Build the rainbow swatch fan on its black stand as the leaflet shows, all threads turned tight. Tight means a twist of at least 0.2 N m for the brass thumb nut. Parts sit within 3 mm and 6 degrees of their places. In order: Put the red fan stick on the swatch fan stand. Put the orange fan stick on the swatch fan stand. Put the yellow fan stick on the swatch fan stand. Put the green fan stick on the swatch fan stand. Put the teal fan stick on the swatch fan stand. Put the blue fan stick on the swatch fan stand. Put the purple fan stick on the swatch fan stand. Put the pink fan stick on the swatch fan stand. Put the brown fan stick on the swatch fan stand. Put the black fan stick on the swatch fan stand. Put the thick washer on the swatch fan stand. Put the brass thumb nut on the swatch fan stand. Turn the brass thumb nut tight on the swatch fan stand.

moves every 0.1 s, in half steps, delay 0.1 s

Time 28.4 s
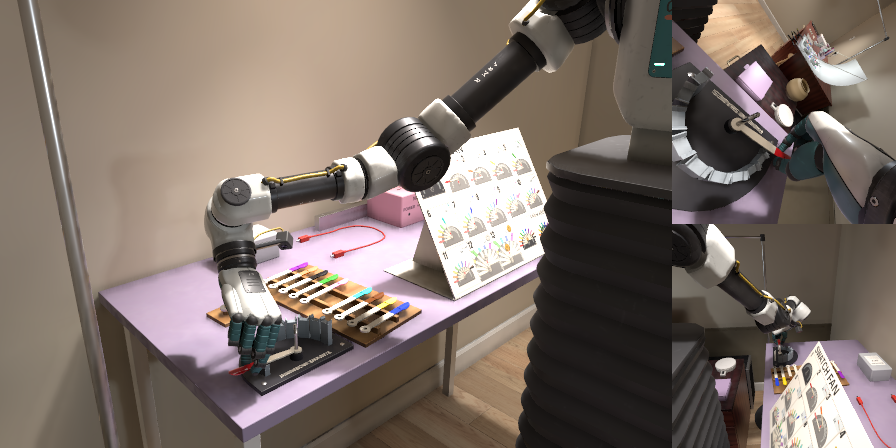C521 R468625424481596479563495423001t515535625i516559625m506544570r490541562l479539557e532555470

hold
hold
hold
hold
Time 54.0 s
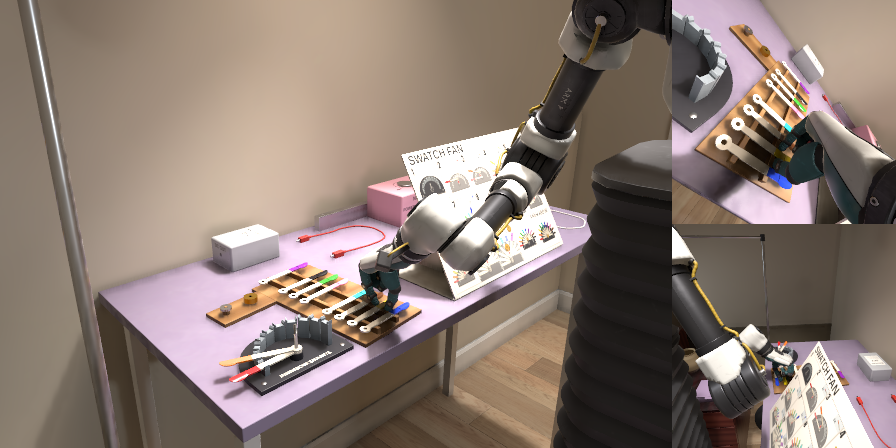C521 R520626473509598516427495569004t515533624i515560626m507544574r490540566l479539560e593568503

Rt500502499i500497499
Ri500496498m500500499r500501499l500500498
Rm500500498r500501498
R500486496t501503499i501498499m500500497
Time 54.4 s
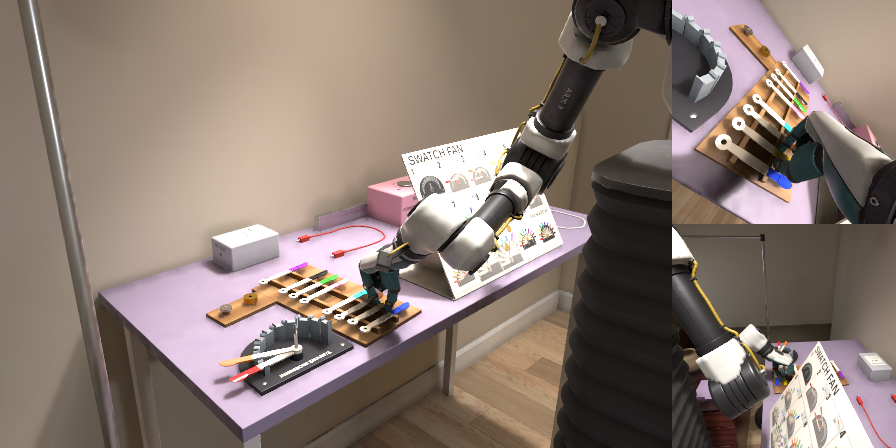C521 R520626473509598516427495569002t514534624i516558625m507544573r491540565l479539559e593568503

R500468496r499500498l500501498
R491450491502492498500
R478438480505480493500
R462426464511466491500
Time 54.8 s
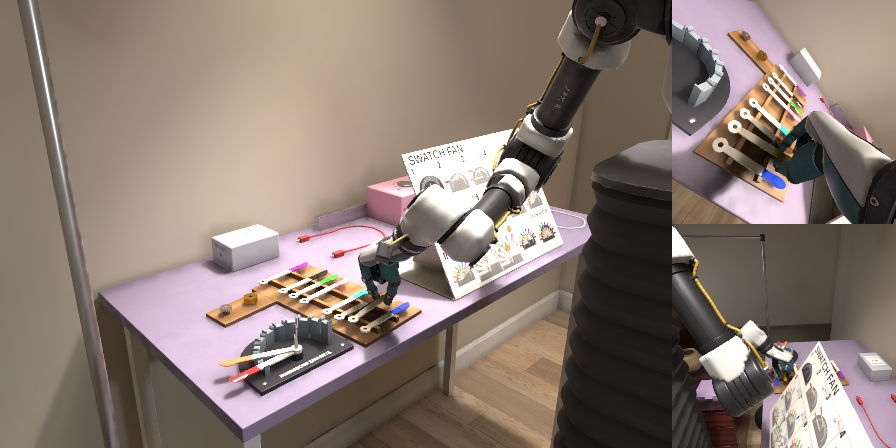C521 R519621473509598516426496567002t515534624i516558625m507544571r490541563l479540557e591566505

R450414451515456488500
R443404444519448488500
R441398442519444488500
R441398440521442490500
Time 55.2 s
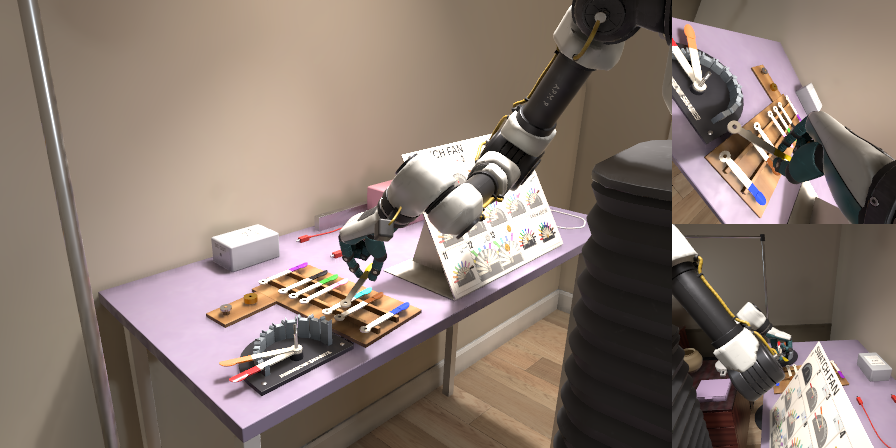C521 R511605465510596527410496544002t515534624i516558625m507544571r490541563l479540557e581566502

R441398440521442492500
R439398438524440495500
R437402439522438498500
R433418437520434498500
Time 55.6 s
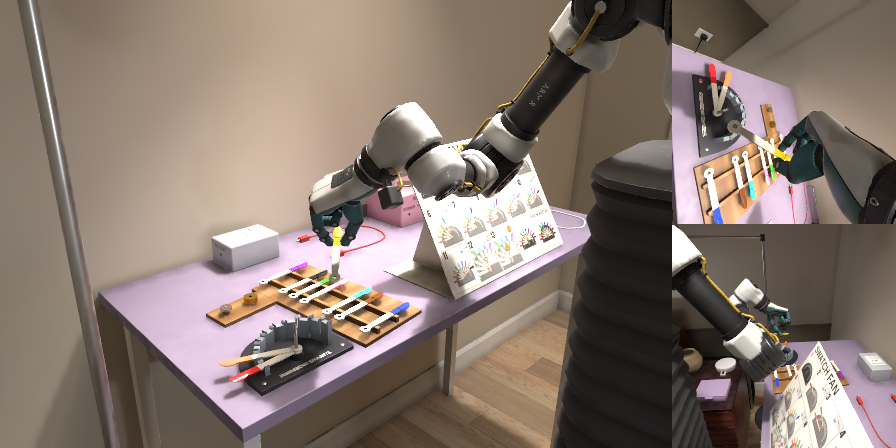C521 R498585455501590543400499506002t515534624i516558625m507544571r490541563l479540557e568566493

R424442436516428498500
R425490446506432497500
R435548461493444493500
R445592480485448488500
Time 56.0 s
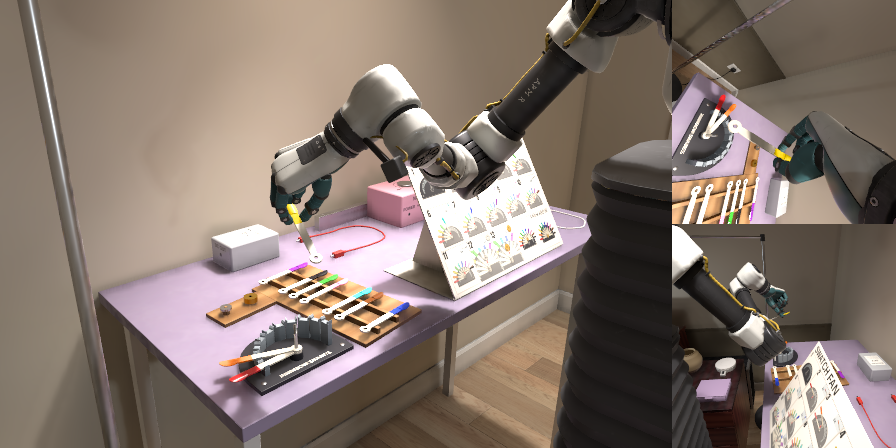C521 R481575442479586547410502456002t515534624i516558625m507544571r490541563l479540557e557561490

R451608495478444484500
R458600507476436485500
R465580514478436484500
R470560516482438486500
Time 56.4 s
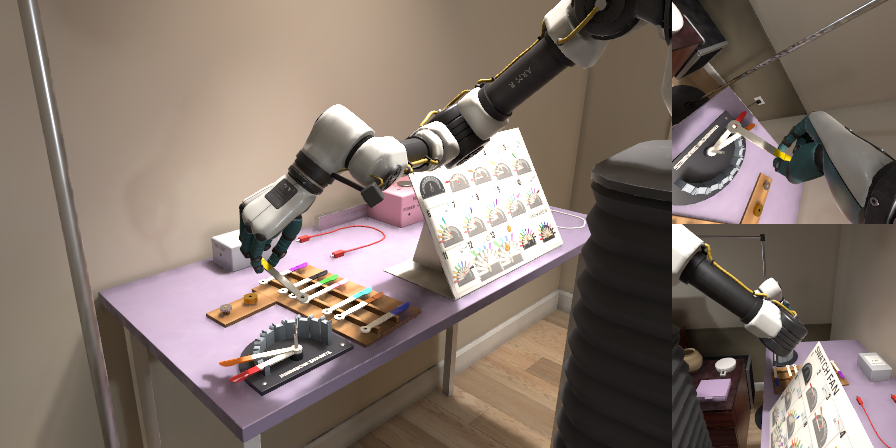C521 R471595441474593527434504425002t515534624i516558625m507544571r490541563l479540557e554548505

R472544515485446488500
R474534515487450489500
R476530515489452491500
R477528515491452491500
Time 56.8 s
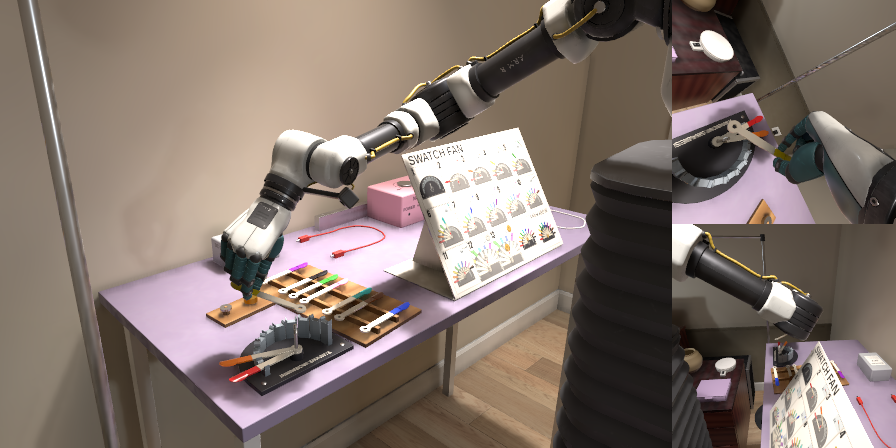C521 R465604443476597509466500406002t515534624i516558625m507544571r490541563l479540557e548542505

R479526514493452489500
R483520510493456491500
R486514504495464492500
R494508501498478496500
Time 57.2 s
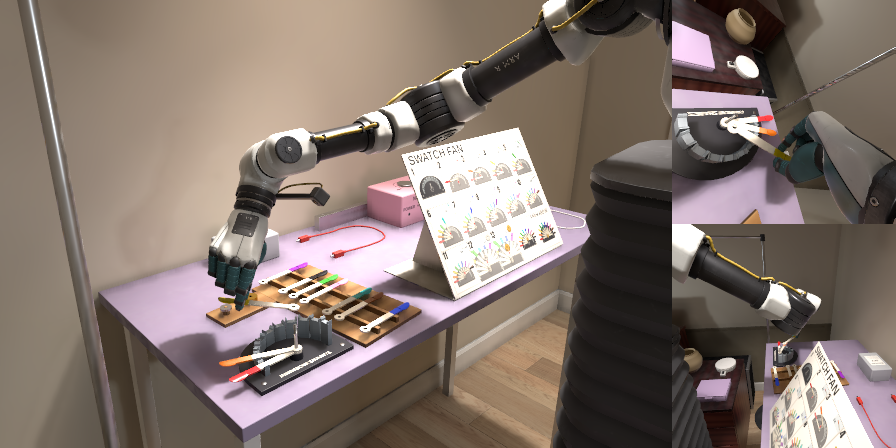C521 R461609445481598497496496400002t515534624i516558625m507544571r490541563l479540557e542545493

R500502500500490498500
hold
hold
hold
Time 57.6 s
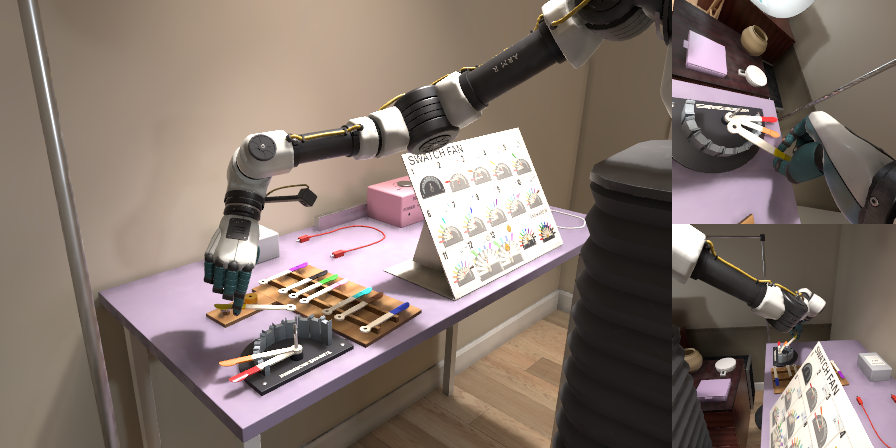C521 R460610445483598495503496400002t515534624i516558625m507544571r490541563l479540557e540545490

hold
hold
R504494500
R506494501
hold
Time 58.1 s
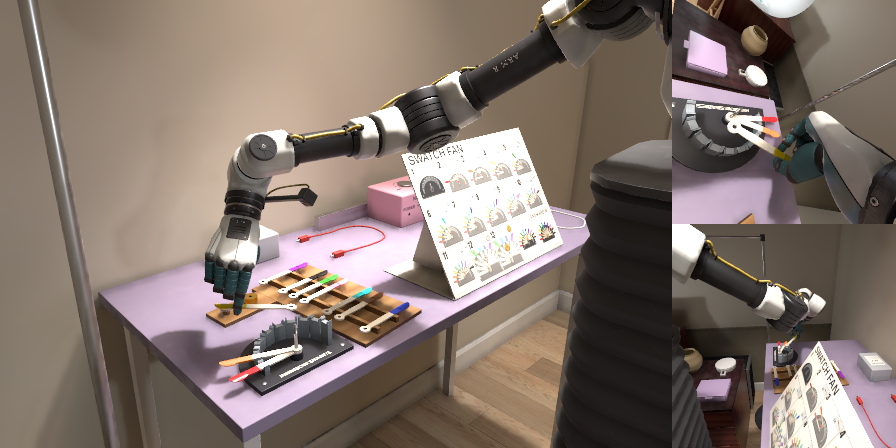C521 R460610446483598495503496400002t515534624i516558625m507544571r490541563l479540557e540545491

hold
hold
Rt502503500r500500499l501499500
hold
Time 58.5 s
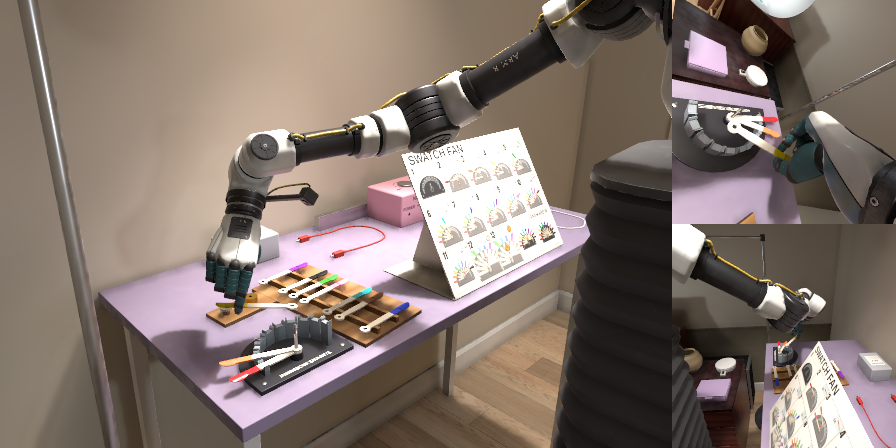C521 R460610446483598495503496400002t515534624i516558625m507544571r490541563l479540557e541545491

hold
Rt500503499
hold
hold
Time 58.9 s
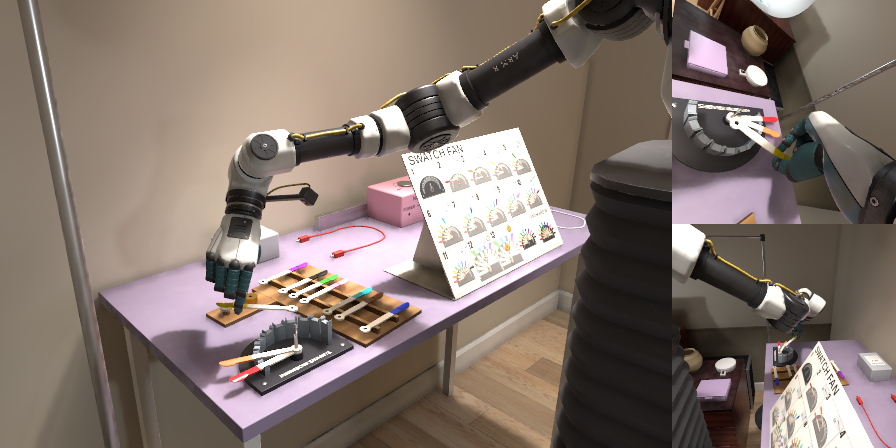C521 R460610446483598495503496400002t516534624i516558625m507544571r490540562l479539556e541545491

hold
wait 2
R508498481
R512498464
R513500456500498500500
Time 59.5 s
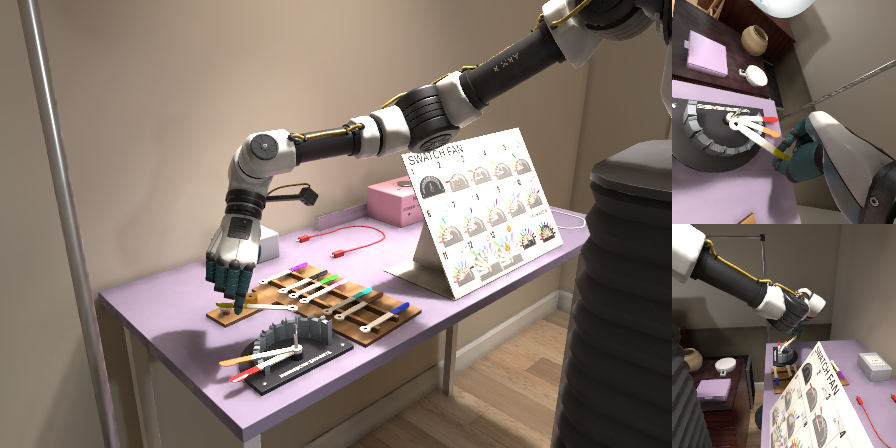C521 R461610444483598495503496400002t516534624i516558625m507544571r490540562l479539556e541546490

R510500463
R507502475
R505502487
R503502494
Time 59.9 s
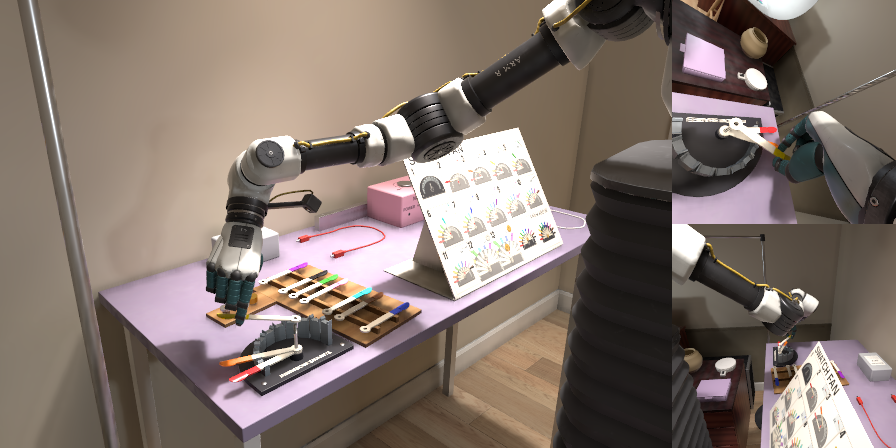C521 R462611438483598495503496400002t516534624i516558625m507544571r490540562l479539556e541548487

R502502496
R502502498
R502502498
hold
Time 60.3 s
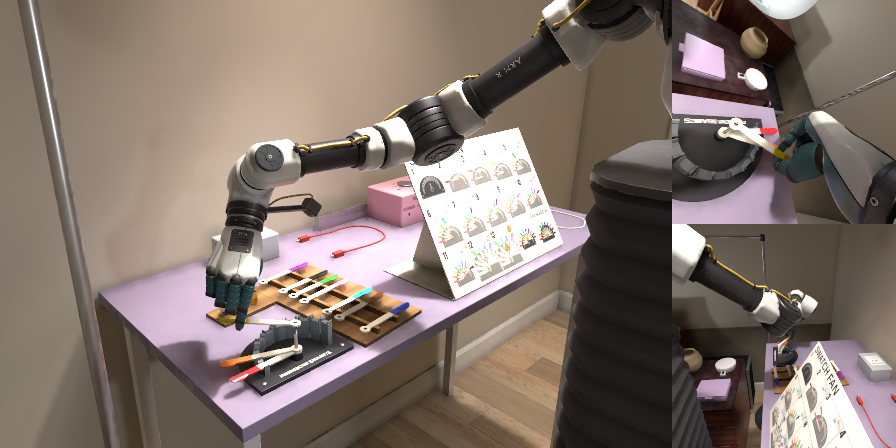C521 R462612437483598495503496400002t516534624i516558625m507544571r490540562l479539556e541549486

R502500498
R502500500
R502500500
R504500498
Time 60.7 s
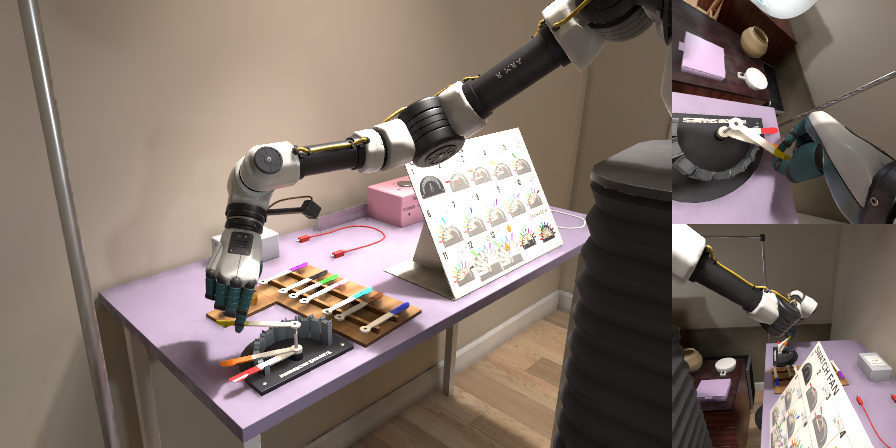C521 R462613437483598495503496400002t516534624i516558625m507544571r490540562l479539556e541549485

R506500497
R506502499
R504502502
R502506502
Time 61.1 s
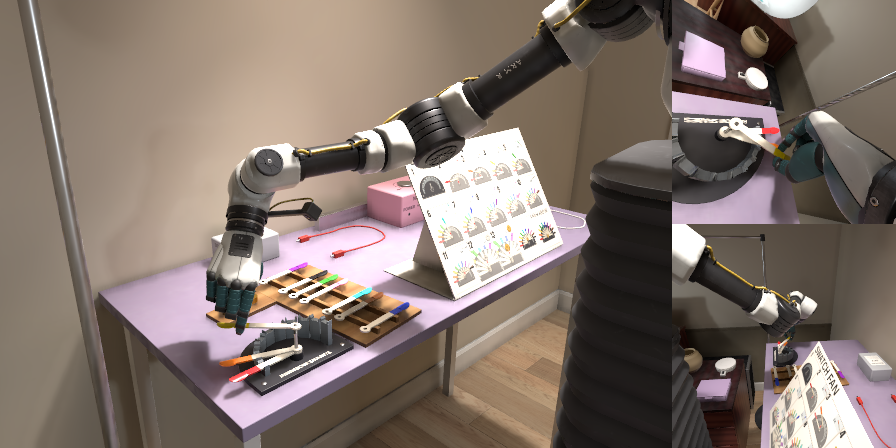C521 R462614437483598495503496400002t516534624i516558625m507544571r490540562l479539556e542550485

R502506500
hold
R502498498
hold
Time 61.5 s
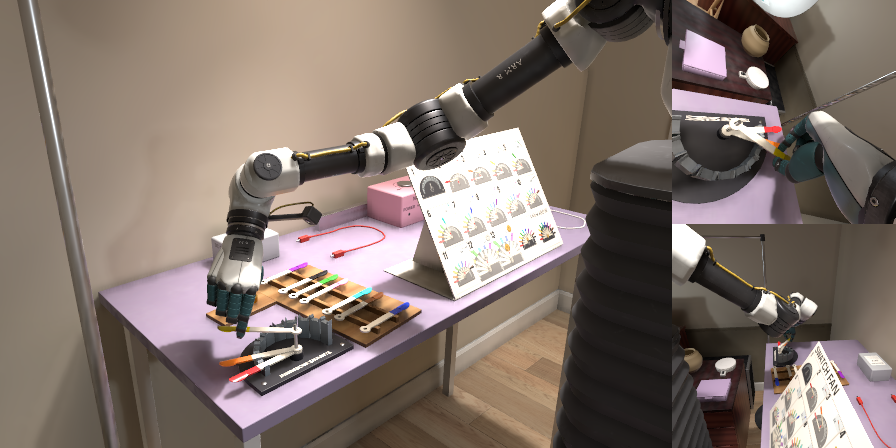C521 R462615437483598495503496400002t516534624i516558625m507544571r490540562l479539556e542550484

hold
hold
R504504500
R504514500
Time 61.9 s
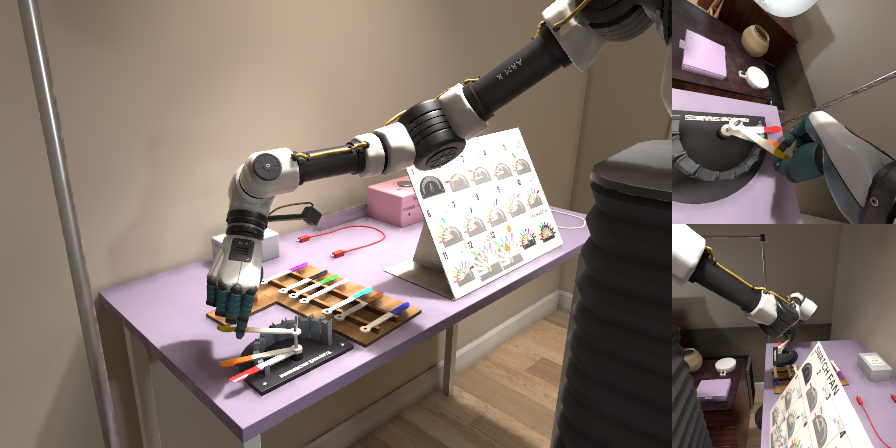C521 R462616437483598495503496400002t516534624i516558625m507544571r490540562l479539556e542550484

R502520500
R502522498
R502520500
R504516500
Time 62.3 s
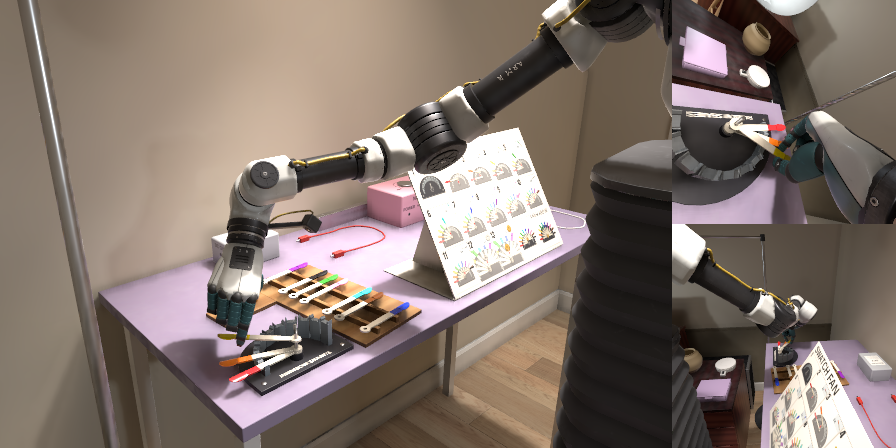C521 R462620437483598495503496400002t516534624i516558625m507544571r490540562l479539556e541552480

R504512500
R504512500
R502506500
hold
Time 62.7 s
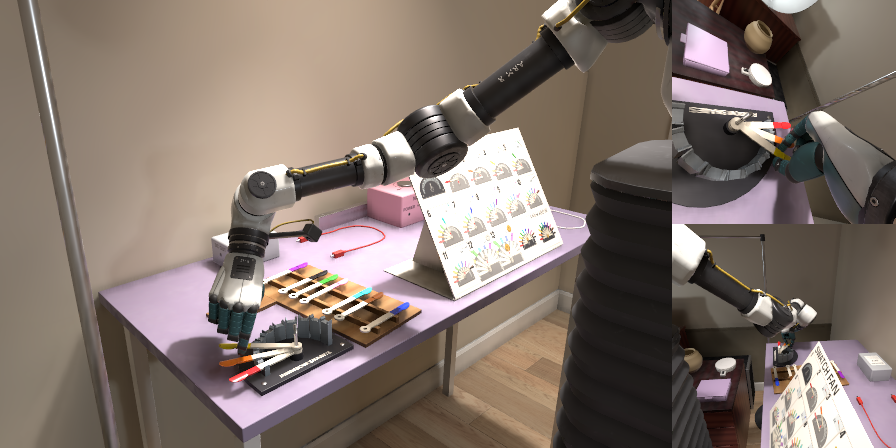C521 R462624437483598495503496400002t516534624i516558625m507544571r490540562l479539556e541552478

hold
hold
hold
R504496500t500501500i500499500
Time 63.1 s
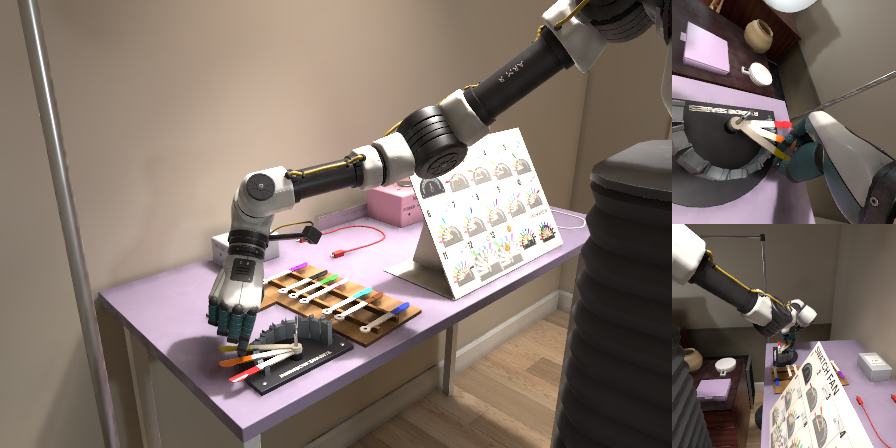C521 R462624437483598495503496400002t516534624i516558625m507544571r490540562l479539556e541552478

Rt500501500i500500501
Rt500498500i500502500
hold
hold
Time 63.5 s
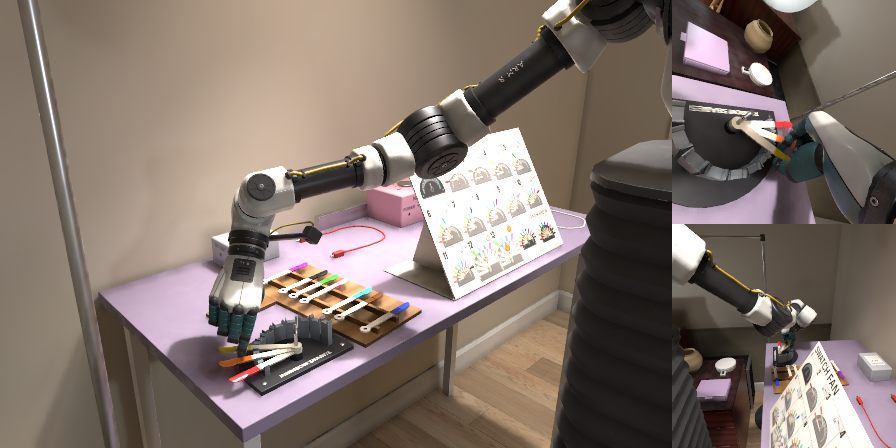C521 R462624437483598495503496400003t516533624i516559626m507544571r490540562l479539556e541552478

Ri500501500r500500501
R502486500m500500502r500500502l500500502
R502466500500502500500i499501500
R498446504502516502500t499500500r500500502
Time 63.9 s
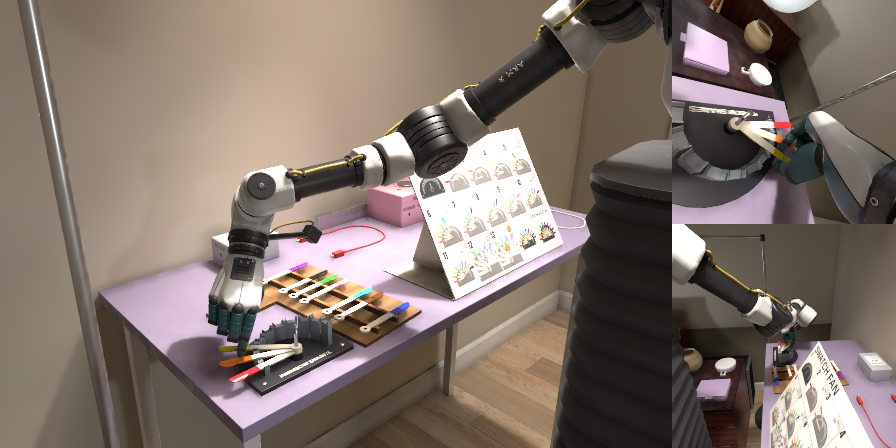C521 R462622437483598495503496400005t516532624i516561626m507544572r490540564l479539558e541552480

R497438510507536505500m499500502r500500502l500500502
R500440516509554505500
R504450520506562503500
R508460521506566499500
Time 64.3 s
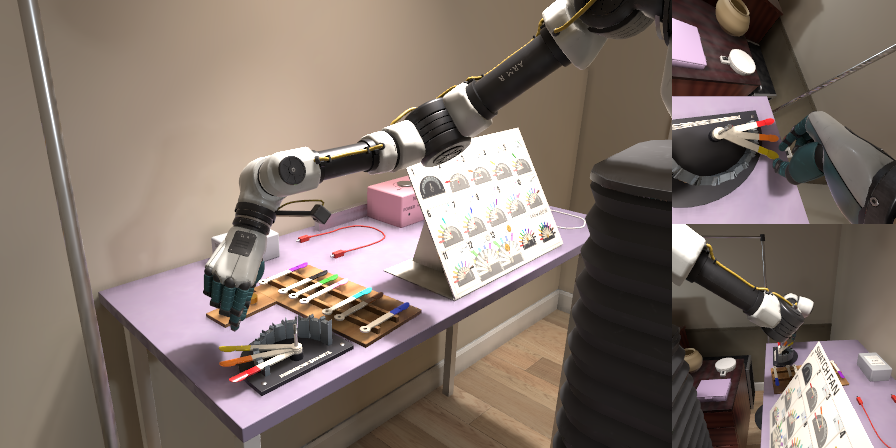C521 R461611440481598506472500404005t515532624i516561626m506544574r490540566l478539560e547550494

R511470525504570498500
R514478531502574496500
R516484536499578494500
R519490542497582492500
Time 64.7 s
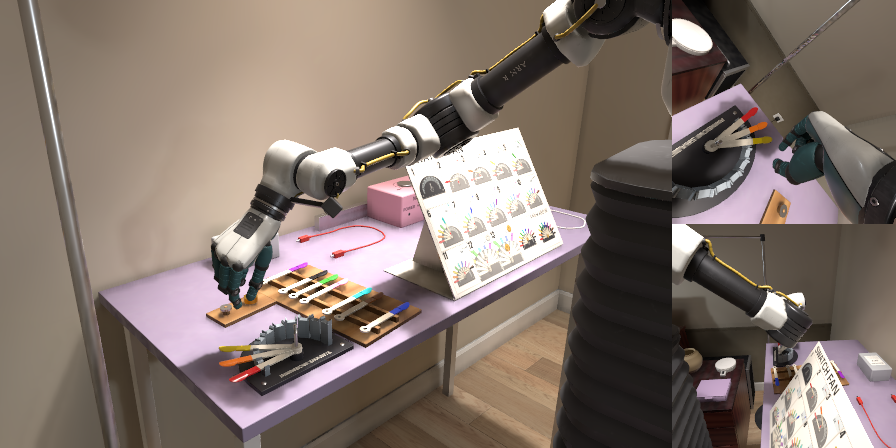C521 R464607447489598515431503428005t515532624i516561626m506544574r490540566l478539560e552549502

R523492548495586492500
R530500555493590495500
R535506562494594497500
R542516572492592503500
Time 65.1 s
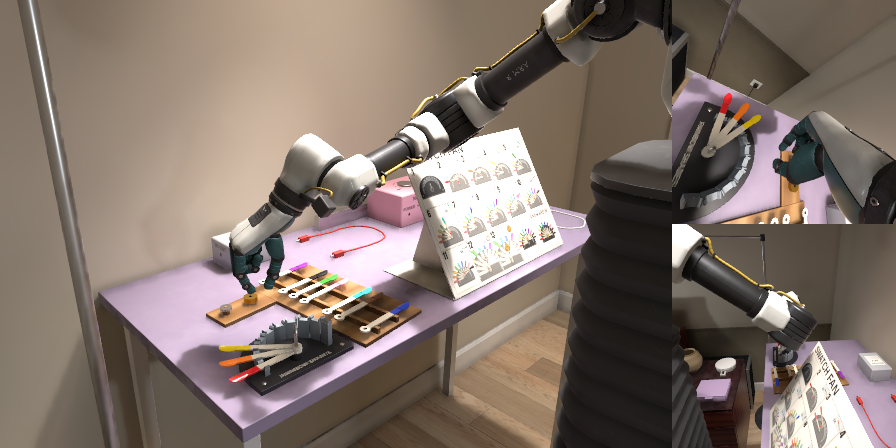C521 R470607457502599514402505480005t515532624i516561626m506544574r490540566l478539560e555548507

R547524575495588507500
R548530569497574510500
R545532557501558510500
R535526542503538508500
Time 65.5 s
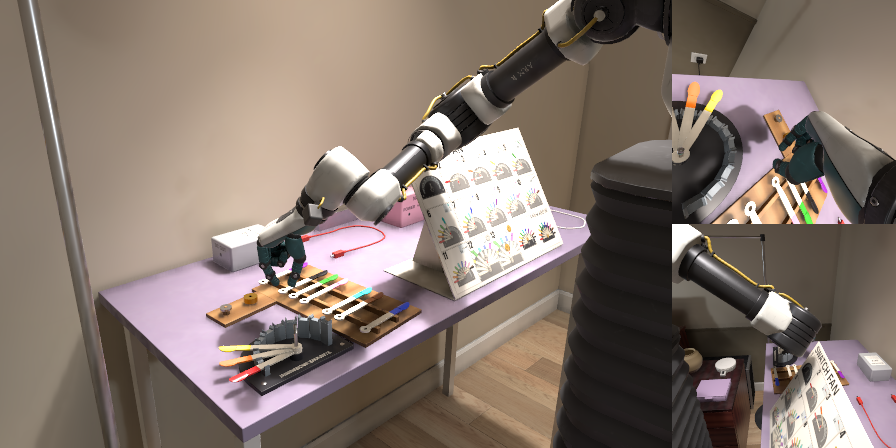C521 R478612471502600510405499530005t515532624i516561626m506544574r490540566l478539560e562548511

R523518528503524506500
R510508513502512504500
R504502504
hold
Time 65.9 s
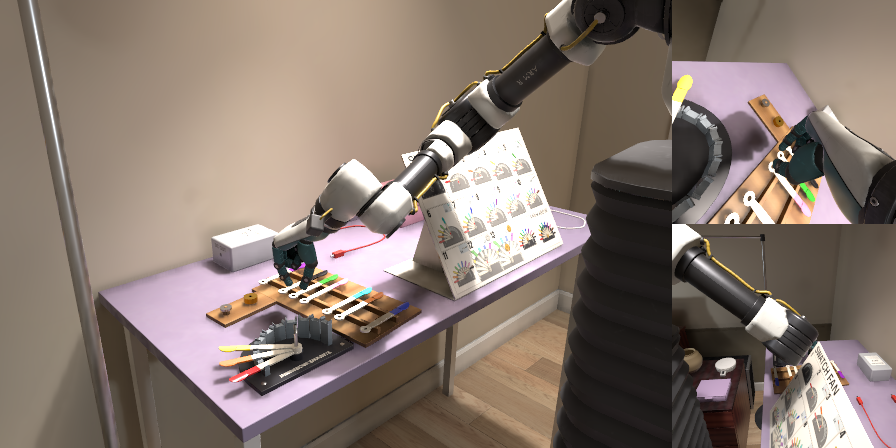C521 R481615475500599511409495541005t515532624i516561626m506544574r490540566l478539560e565550511

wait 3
R500498496
hold
hold
R500498498
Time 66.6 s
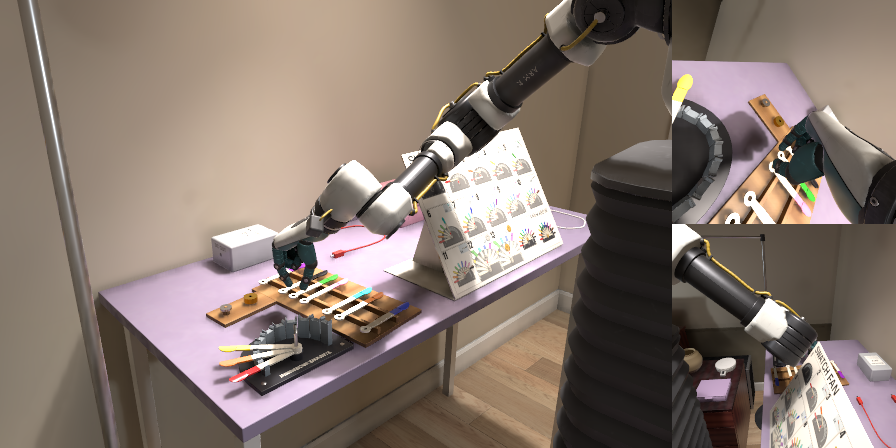C521 R481615475500599511409495541005t515532624i516561626m506544574r490540566l478539560e565551511

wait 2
B500501495
B501501481
B502502464
B503503454
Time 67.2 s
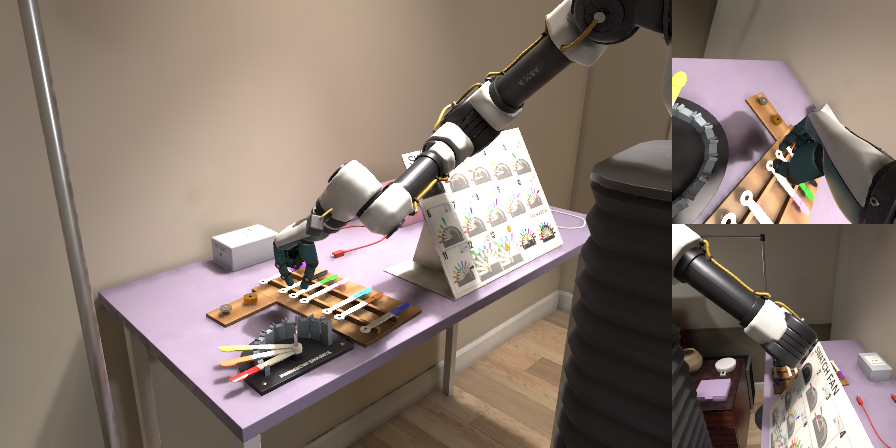C521 R483615480500599511410495544005t515532624i516561626m506544574r490540566l478539560e569551514

B503503455
B502502467
B501501485
hold
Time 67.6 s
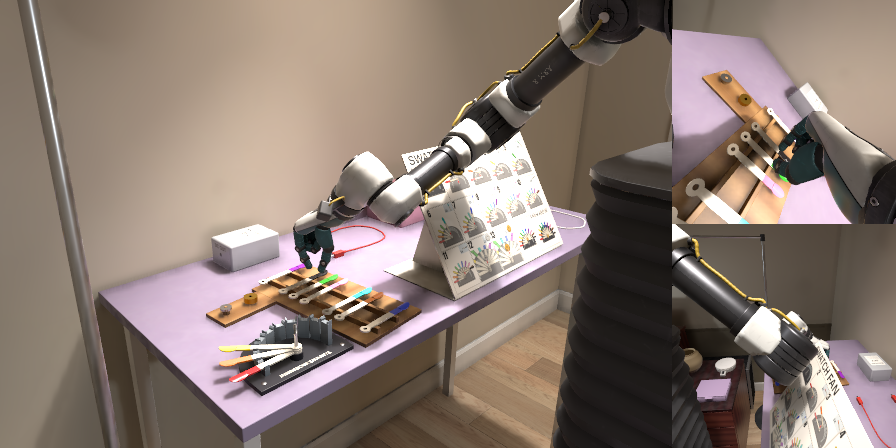C521 R490615496501599511416495554005t515532624i516561626m506544574r490540566l478539560e578551519

hold
hold
hold
hold
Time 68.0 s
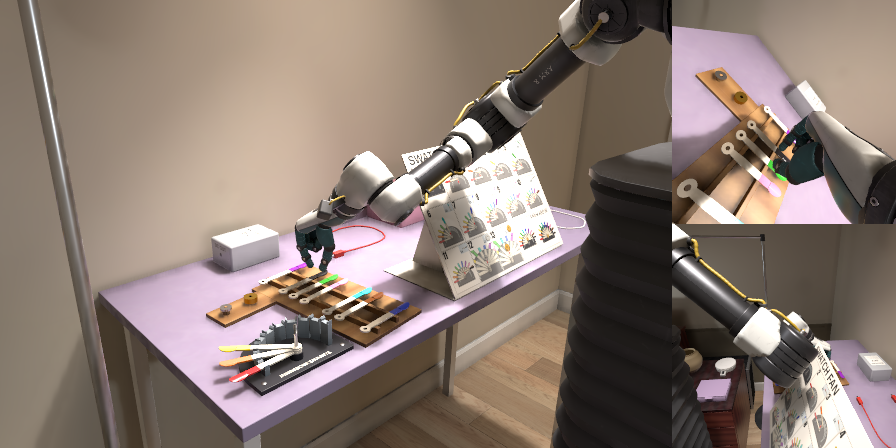C521 R489615496502599511416495554005t515532624i516561626m506544574r490540566l478539560e578551519

R507500504497508503500
R513504511493516504500
R517510516489522507500
R519512518490526509500
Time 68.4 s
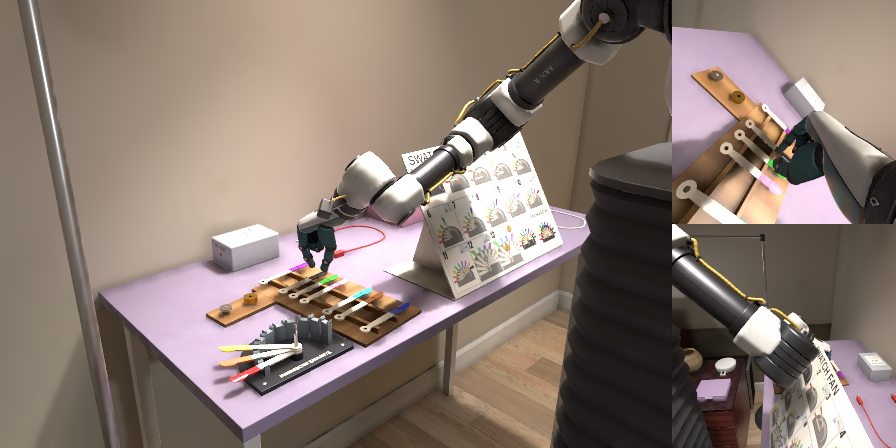C521 R491616497500600508420496560005t515532624i516561626m506544574r490540566l478539560e579549521

R516514512491520506500
R509516504
hold
hold
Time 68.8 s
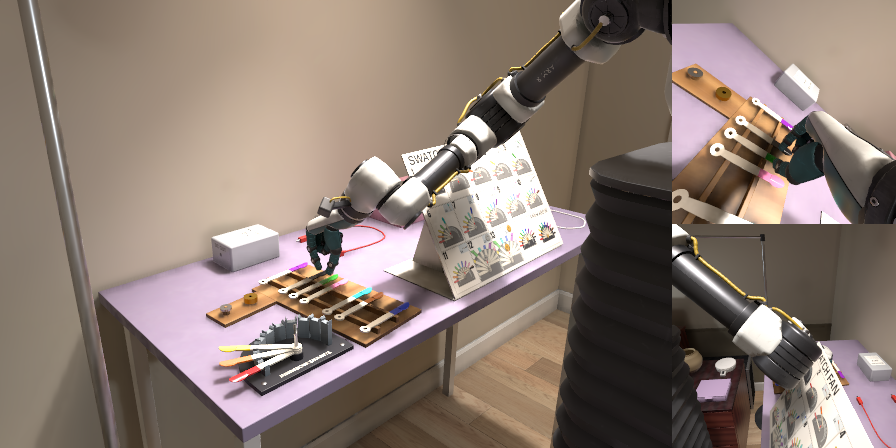C521 R493620499497600503427496568005t515532624i516561626m506544574r490540566l478539560e581550521

R499498498
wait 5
R499496498
R500496500501502502500
hold
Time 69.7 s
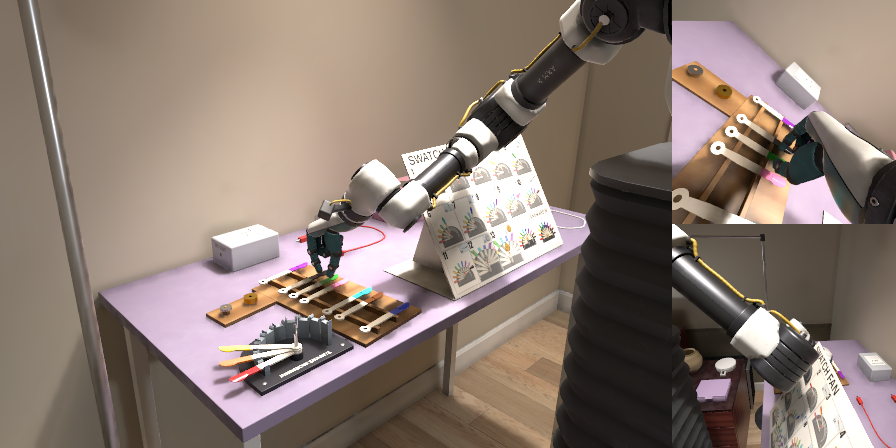C521 R493620499497600503427496568005t515532624i516561626m506544574r490540566l478539560e581550521

R500496500500500500500
hold
hold
hold
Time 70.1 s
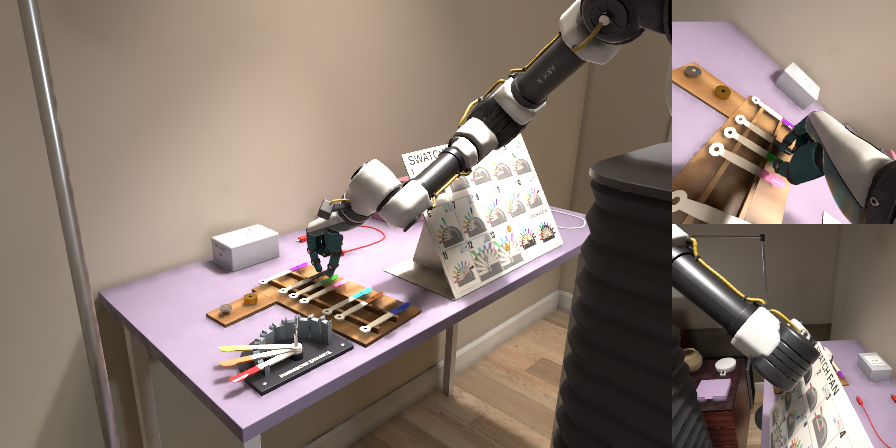C521 R493620500497600503427496568005t515532624i516561626m506544574r490540566l478539560e581550521

R499508498
R500520500
R500524500
R499520498
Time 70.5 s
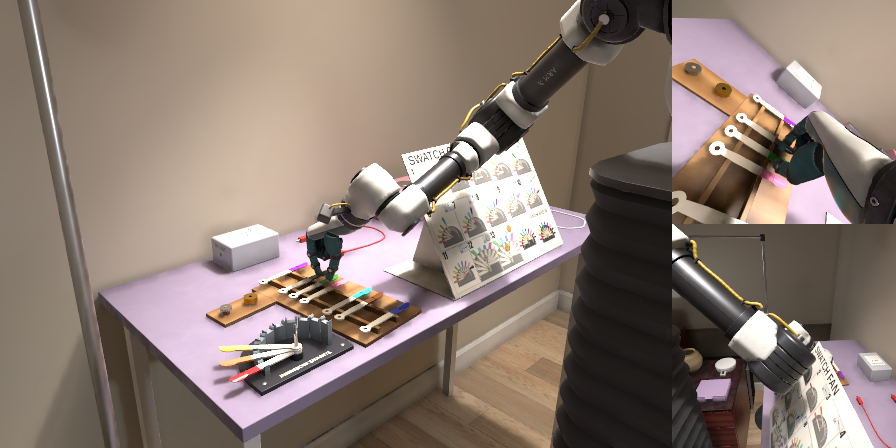C521 R493623500497600503427496568005t515532624i516561626m506544574r490540566l478539560e582553519

R499512498
R499506498
R501502498
hold
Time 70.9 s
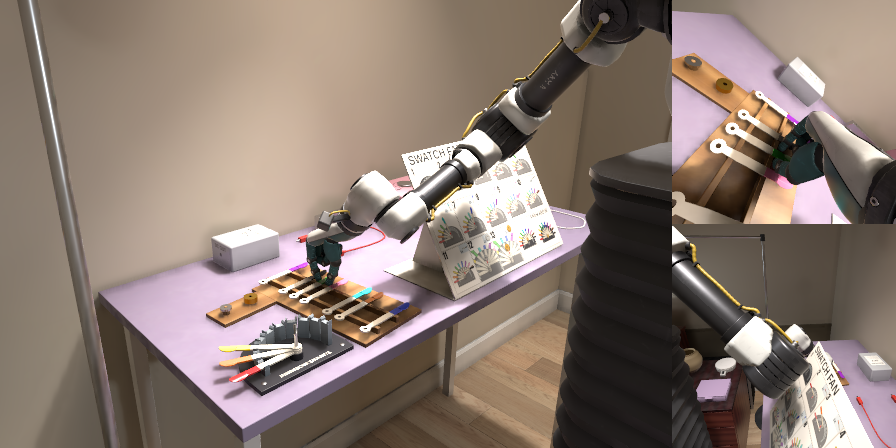C521 R493625500497600503427496568005t515532624i516561626m506544574r490540566l478539560e583555517

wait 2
Rt500505500i500495500
hold
Ri500494500
Rt500502499i500497499
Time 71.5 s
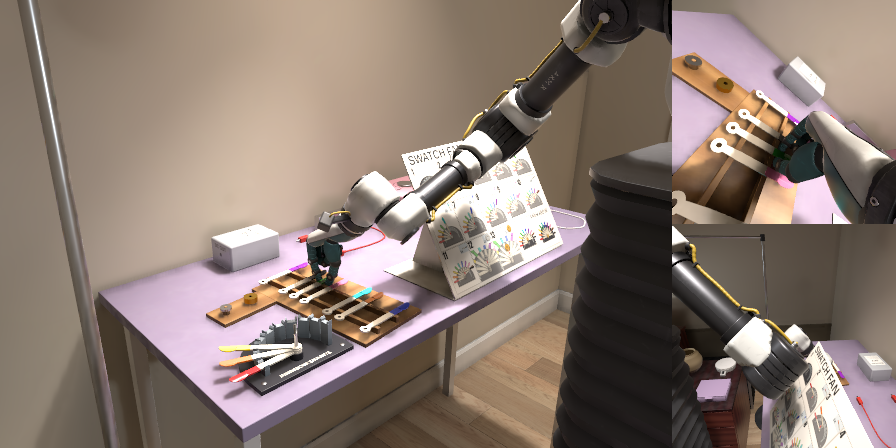C521 R493625500497600503427496568002t515535625i516559626m506544574r490540566l478539560e583555517

R499486498i501496498m500500498r500500498l501500498
R497468497500498500500m500500497
R486456485503488497500i501498499r500500497
R465460470506470492500t501503499l500501498
